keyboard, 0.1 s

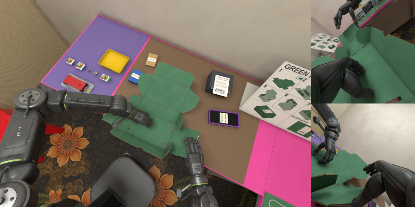R 149 642 5, -5 80 60, -7 -60 80, 81, tips 13 -14 102, 18 90 104, 3 89 105, -10 90 102, -24 88 86. L -53 739 132, 0 100 -4, -96 1 28, 48, tips 13 -10 105, 18 -70 105, 2 -71 105, -11 -71 102, -23 -69 93. Base. Camera 1556, 2 95 32, 100 -2 0

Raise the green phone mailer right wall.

R> a12 r7 w7 k2 q2 x5 thumb 0 2 0 L> z4
